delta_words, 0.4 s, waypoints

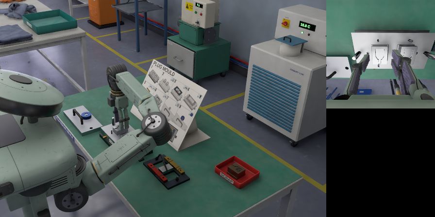R -193 883 1397, 0 100 0, 56 0 -83, 58. Base. Camera 984, 0 50 86, 100 0 0

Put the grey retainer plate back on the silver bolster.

R right 30 up 30 near 30 ccw 12 open 39 B501500500
